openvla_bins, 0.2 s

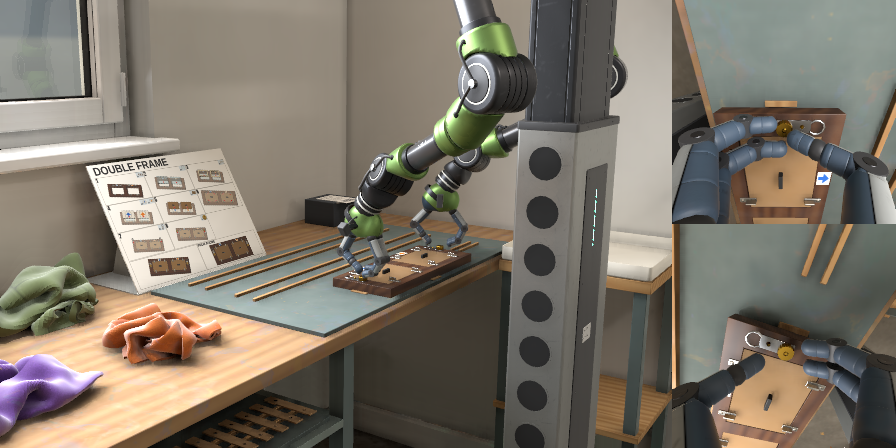R 255 51 2008, -1 98 21, 98 5 -18, 36, tips 0 -28 131, 12 25 132, -12 26 132. L 58 109 1733, 0 98 21, -76 -14 63, 4, tips 0 11 127, 12 -15 132, -12 -3 126. Base. Camera 508, 0 -98 -21

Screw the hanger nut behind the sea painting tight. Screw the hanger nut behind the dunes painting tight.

128 113 125 128 128 128 101 128 128 128 128 131 128 128 128 128 128 113 125 128 128 128 54 128 138 129 128 120 128 128 115 130 128 128 128
